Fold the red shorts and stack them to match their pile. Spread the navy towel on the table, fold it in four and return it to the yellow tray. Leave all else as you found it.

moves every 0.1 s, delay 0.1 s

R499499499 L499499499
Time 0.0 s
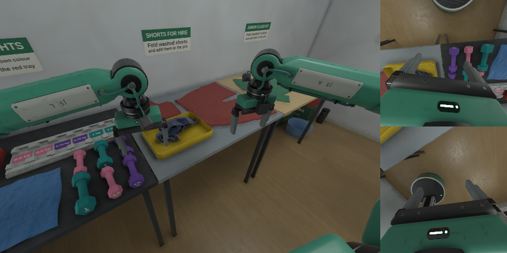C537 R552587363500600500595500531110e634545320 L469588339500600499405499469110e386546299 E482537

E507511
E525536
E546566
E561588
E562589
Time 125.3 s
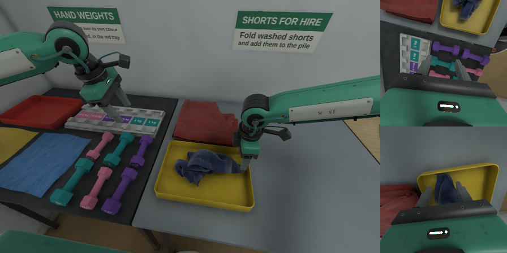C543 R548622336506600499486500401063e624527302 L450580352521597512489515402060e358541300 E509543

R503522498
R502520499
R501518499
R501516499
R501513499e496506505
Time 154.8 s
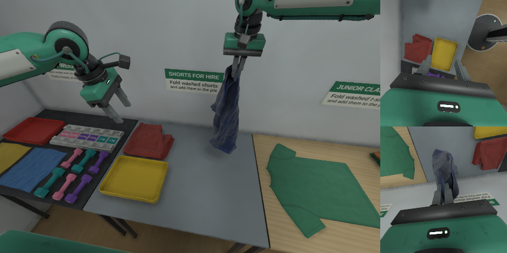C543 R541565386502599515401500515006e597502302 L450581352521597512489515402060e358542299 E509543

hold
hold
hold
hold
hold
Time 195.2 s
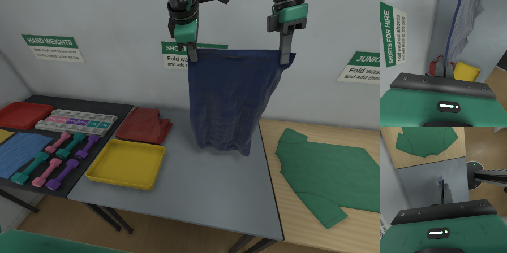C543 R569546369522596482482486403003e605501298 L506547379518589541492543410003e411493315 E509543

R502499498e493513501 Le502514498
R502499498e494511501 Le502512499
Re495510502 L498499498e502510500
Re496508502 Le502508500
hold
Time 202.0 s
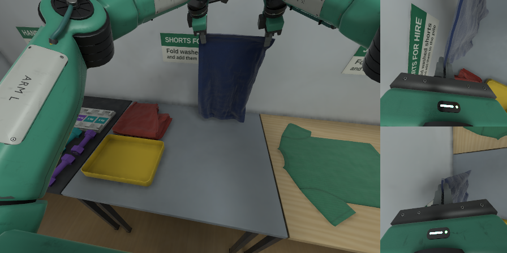C543 R580552430525587542497544410003e587519316 L517552440521585549494551414003e451520337 E509543

hold
hold
hold
hold
hold
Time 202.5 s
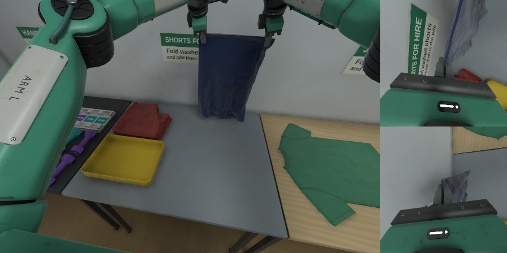C543 R580552430525587542497544410003e587519316 L517552440521585549494551414003e451520337 E509543

hold
hold
hold
hold
hold
hold
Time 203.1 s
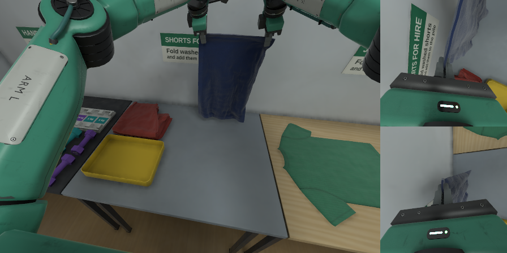C543 R580552430525587542497544410003e587519316 L517552440521585549494551414003e451520337 E509543

hold
hold
R502502494e501498499 L495502495
R501505490e508496495 L494505491
R500507486 L493507488
R500508485501500499500 L493507487e487495498
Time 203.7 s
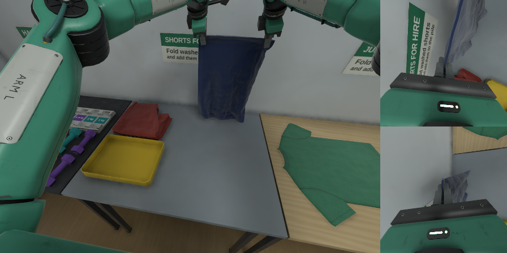C543 R579553429525587542497544410003e589517314 L517554438521585549494551414003e448519337 E509543

R500509485 L494509487e488495498
R500510485501501500500 L494510486e487497499
R500511484 L493511485e486499500
R499512483501500500500 L493511485
R499513482 L493513483
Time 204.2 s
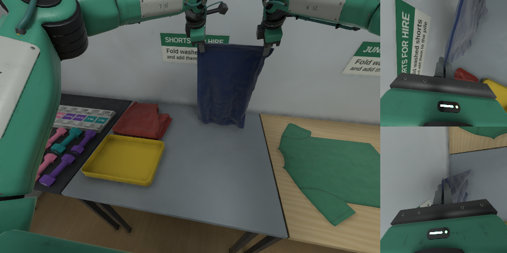C543 R578559422525587543496546411003e598513309 L515559431521584549494552414003e439515335 E509543

R500513482501500499500 L493513482
R499514481 L493514482
R499516480 L493515482
R498517480501500500500 L493517481
R498517479 L493517481501499500500
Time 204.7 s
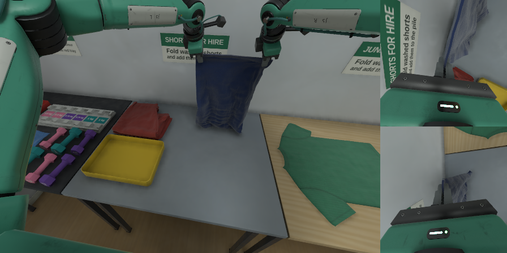C543 R576567413525586544497546411003e605511304 L513567422521584549494552415003e431513334 E509543

R498517479501500499500e508497493 L493518480
R498519478 L492518479
R498520477 L492519478
R499520477501501500500e517512498 L493520478501500501500
R499521477e517514498 L493521478
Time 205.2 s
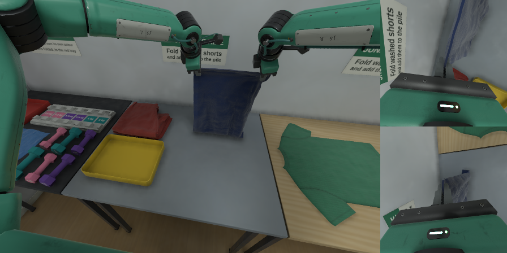C543 R574577402525586545498547412003e611509300 L511577412521584550495552415003e424511332 E509543

R499522477501500499500 L494522478501499500500
R498523476501500499500 L492523478501499500500e490507502
R497522476 L491522477e488510504
R497523476e509510500 L492523477
R498524476501500499500e514519501 L493524477501499500500
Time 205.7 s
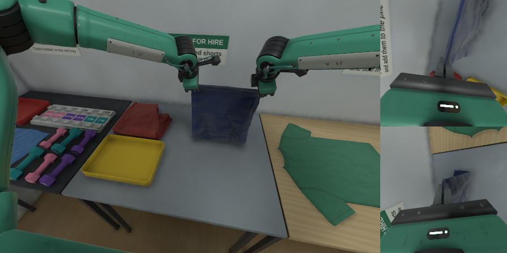C543 R572589391525585547497549413003e617513297 L509589400521583552495553416003e418512331 E509543

R499525475e513519501 L493524476e493509503
R498524475 L493524475e488518506
R497524475 L492525476501500501500e489519507
R497525475501500499500 L491525477e493514505
R497525475 L492524476501499500500e497510504
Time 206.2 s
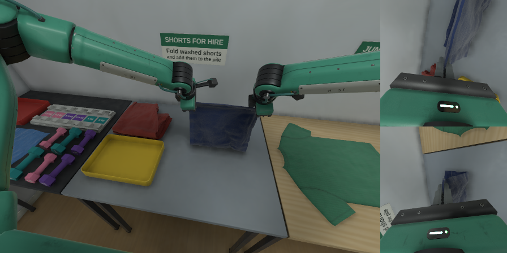C543 R569601378525584547498549413003e623518297 L506602388521583553495554416003e414517333 E509543

R498525474e508518504 L493524475501499500500e498511505
R499524475501501499500e512525504 L493525475e498512505
R499525475 L493525476501500500500e499513505
R498525475501500499500 L493525477502499500500
R497524476501500499500 L492524476
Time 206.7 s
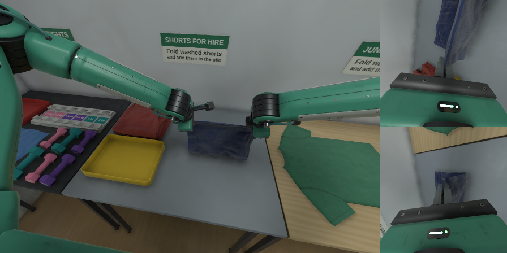C543 R567613367525584549498551414003e627527298 L504614377521582553496555417003e412522335 E509543

R497524476 L492524476
R498523476501500500500 L493523477501500500500e496527508
R498523476502500500500e503519505 L493523478502499501500e493533509
R498523477e507529504 L493523478
R499523477501501499500e504530505 L493523478502499500500
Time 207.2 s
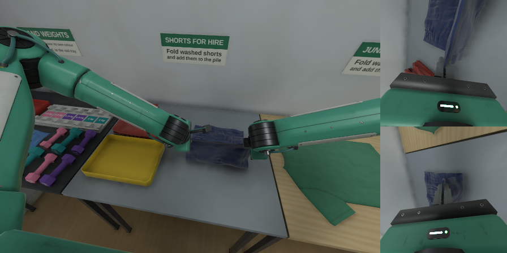C543 R565627354525583551499552415003e628534301 L501628364521581555496557418003e411534339 E509543

R499522478 L494522479
R498521478501500499500 L493522479
R498520479 L492521479501500501500
R499520479501500499500 L493520480
R499520480 L494519481502499500500
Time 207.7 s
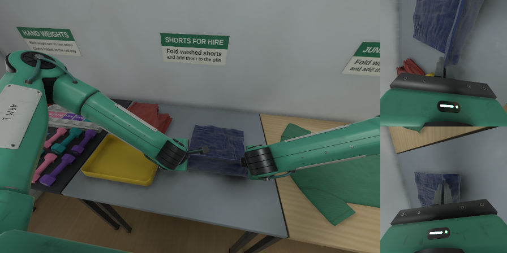C543 R563639343525582552499553415003e629546303 L499639353521580557496559419003e412546342 E509543

R499519480501500499500 L494519481e506519504
R499518481 L494518482
R500517481501501499500 L494517482
R500516482 L494516483
R500515483501500499500e494514505 L494516484
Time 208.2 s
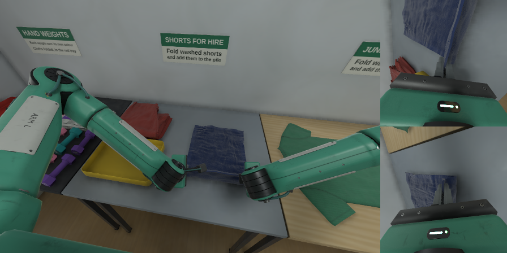C543 R561648333525581553499555416003e627555306 L498649343521579558497560420003e414556344 E509543

R500515484501500499500 L494515485501499501500
R500514485 L495514485
R501514485501500499500 L495513486
R501512486 L495512487
R501511486 L495511488e506512500
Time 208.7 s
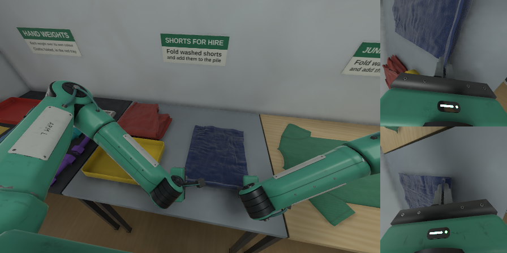C543 R560657325525580554500556417003e624563309 L496657335521578558497560420003e417566344 E509543

R501510487 L495510488e506511500
R501508489 L496509490e504510500
R502505493501501499500 L496505494
hold
L497500499
